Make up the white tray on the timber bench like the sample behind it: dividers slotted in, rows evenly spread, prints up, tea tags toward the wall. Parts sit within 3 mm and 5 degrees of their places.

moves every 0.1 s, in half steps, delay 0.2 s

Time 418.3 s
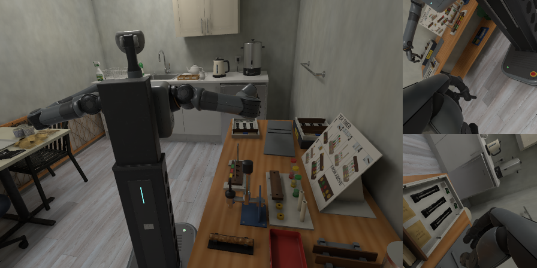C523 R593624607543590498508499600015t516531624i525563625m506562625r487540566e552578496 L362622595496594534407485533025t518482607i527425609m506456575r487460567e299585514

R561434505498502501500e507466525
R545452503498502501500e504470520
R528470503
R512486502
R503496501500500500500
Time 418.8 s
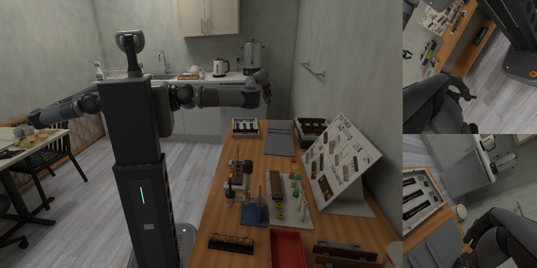C523 R607609608542591496510500599015t516531624i525563625m506562625r487540566e554570503 L362622595496594533407485533025t518482607i527425609m506456575r487460567e299585514

hold
hold
B498500497
B491500490
B481500478
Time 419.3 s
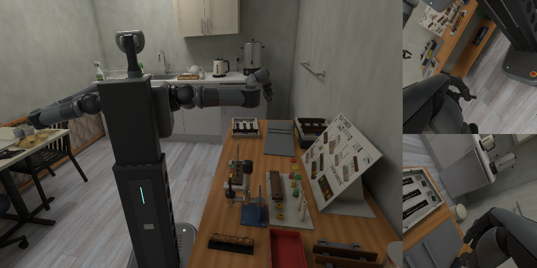C523 R607608608542591496510500599015t516531624i525563625m506562625r487540566e554570503 L362622595496594533407485533025t518482607i527425609m506456575r487460567e299585514

R502498490 B471501466
L503496492 B462502456
B454502448
R500498496 L501498497 B446503441
R498498496 B440503434
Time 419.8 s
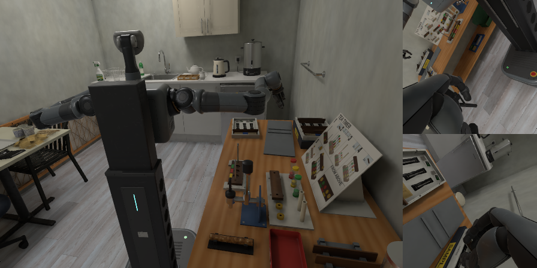C523 R620609565541591490524500597015t516531623i525563625m506562625r487540566e552570468 L375622586501594534412485545025t518482607i527425609m506456575r487460567e302585515

B436504428
R499496494 B433505425
B431505422
R497498499 B431505423
L498500501 B433505425
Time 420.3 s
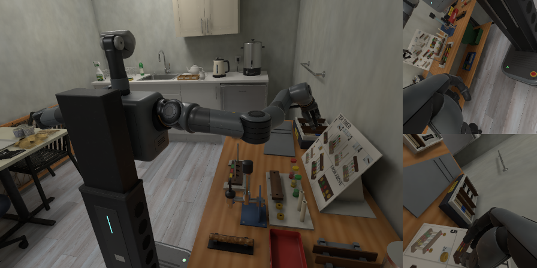C523 R627609475537591479549500587015t516531624i525563625m506562625r487540566e535570401 L397622562510594532428484567025t518482607i527425609m506456575r487460567e307585513

B435505427
B439504433
B445504440
R500498504 B452503447
B459502455
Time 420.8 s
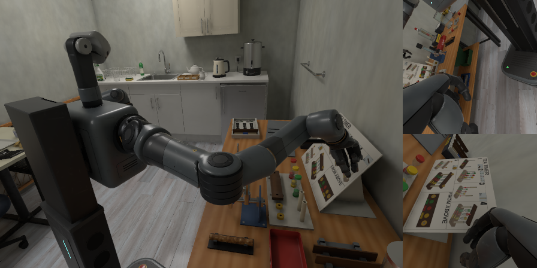C523 R609609389530591471570500571015t516531624i525563625m506562625r487540566e502570342 L410622533518594529448484584025t518482607i527425609m506456575r487460567e311585511

R501500508 L500502504 B468502467
B478501476
L500504504 B488501487
R506502508
hold
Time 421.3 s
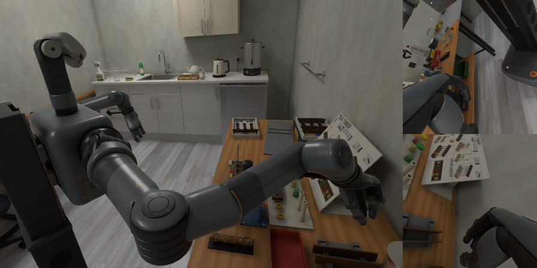C523 R594608353527591467578500562015t516531624i525563625m506562625r487540566e482570319 L413622520521594526458484590025t518482607i527425609m506456575r487460567e312585508

L502500504
hold
hold
hold
hold
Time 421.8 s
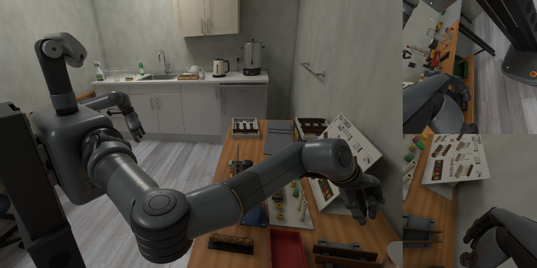C523 R595608354526591467578500562015t516531624i525563625m506562625r487540566e482570319 L413622520521594526458485590025t518482607i527425609m506456575r487460567e312585508

hold
hold
hold
R501524513500486500500
R505550526500472500500
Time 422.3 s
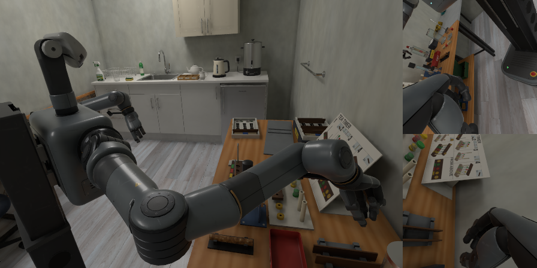C523 R595609354526591467578500562015t516531624i525563625m506562625r487540566e482570319 L414622520521594526458485590025t518482607i527425609m506456575r487460567e313585509

R507572536500462500500
R508586544500454500500
R510592544502450499500
R511592541502448499500
R513590540502450499500
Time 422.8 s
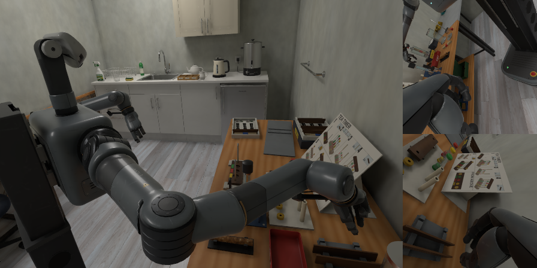C523 R597630365537591480547500588015t516531624i525563625m506562625r487540566e486574322 L414622520521594526458485590025t518482607i527425609m506456575r487460567e313585509

R512584538501452497500
R509566531501462497500
R505544522500472500500
R502520510500486500500
hold
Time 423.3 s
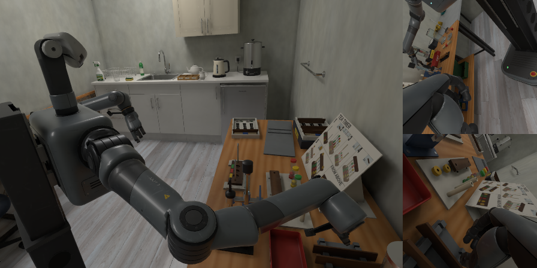C523 R600648373542591494516500599015t516531624i525563625m506562625r487540566e493589333 L414622520521594526458485590025t518482607i527425609m506456575r487460567e312585508

hold
hold
hold
hold
R502510488
R504522479
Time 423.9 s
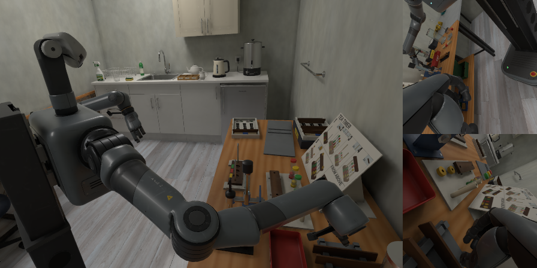C523 R600648373542591494514500599015t516531624i525563625m506562625r487540566e494590334 L414622520521594526458485590025t518482607i527425609m506456575r487460567e312585509

R505530481500502500500
R504532490
R500528496
R500518500
R500510500
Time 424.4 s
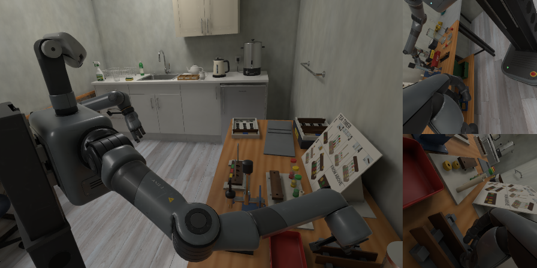C523 R601655370542591494515500599015t516531624i525563625m506562625r487540566e494593336 L414622520521594526458485590025t518482607i527425609m506456575r487460567e313585509

hold
hold
hold
Rt500505500i499493499m500495500
hold
Rt500505500i499494500m500494500
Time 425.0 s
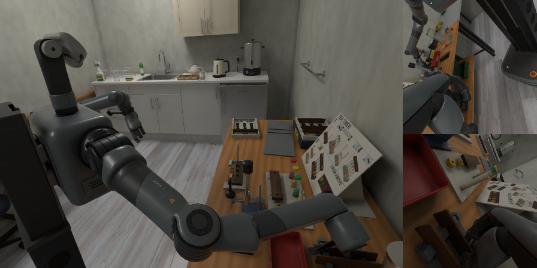C523 R601657370542591494515500599010t516533624i525560625m506560625r487540566e494594336 L414622520521594526458485590025t518482607i527425609m506456575r487460567e313585509

Rt500504500i500495500m500494500
Rt500504500i500495500m500494500
Rt501504499i500497499m500498499
Rt502514495i499493497m500495496r500500498
Rt503523490i499489495m500491494r500500497
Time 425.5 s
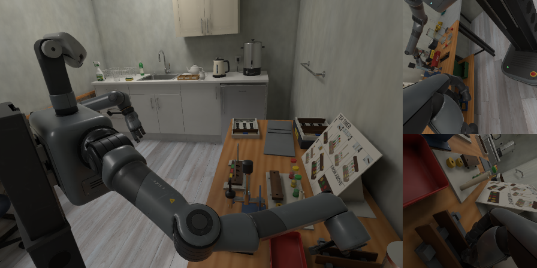C523 R601656370542591494515500599002t516536624i524555625m506554625r487540566e494594336 L414622520521594526458485590025t518482607i527425609m506456575r487460567e313585509

Rt503525489i499487494m500489494
Ri499486494m500488494r500500497
R500490500r500500497
R500474500r500500497
R500452500r500500497
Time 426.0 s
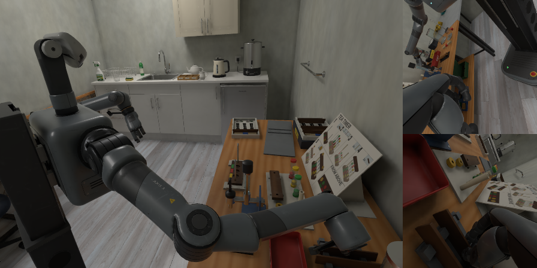C523 R601655370542591494515500599000t516539623i524555625m506554624r487540562e494594336 L414622520521594526458485590025t518482607i527425609m506456575r487460567e313585509

R501434502
R509414507r500501497e511454491
R522396515499498503500e524452509
R527382521499496503500e528454521
R519380524501496502500m500489494r500501499e528452519
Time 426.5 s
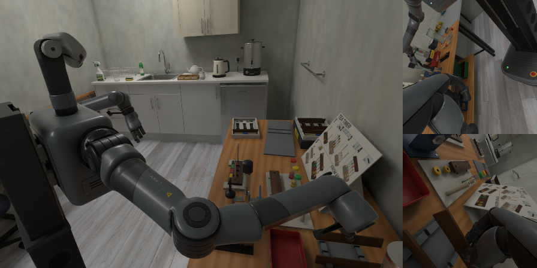C523 R603636371541591494514500599000t516539623i524555625m506554624r487541558e496584334 L414622520521594526458485590025t518482607i527425609m506456575r487460567e313585509

R494392531501494502500
R455416541502490504500
R437444546500490504500
R446462542500492504500
R468478531
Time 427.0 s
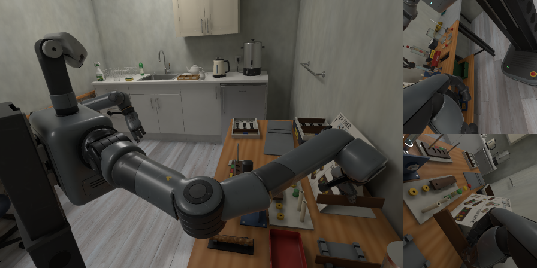C523 R598611381539592497508500600000t516539623i524555625m506554624r487542557e496573332 L414622520521594526458485590025t518482607i527425609m506456575r487460567e313585509

R488492514501498502500
hold
hold
hold
R498500501 B501500503
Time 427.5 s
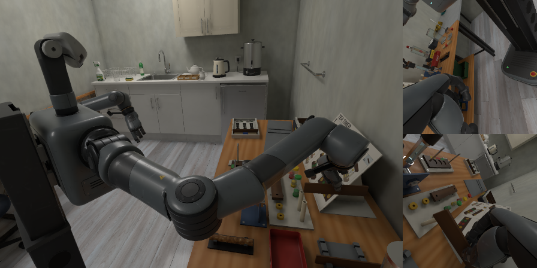C523 R594609385538592498506500600000t516539623i524555625m506554624r487542557e495572331 L414622520521594526458485590025t518482607i527425609m506456575r487460567e313585509

B506500510
B513500522
R503502507 B520501532
L501504506 B527501539
B533501544
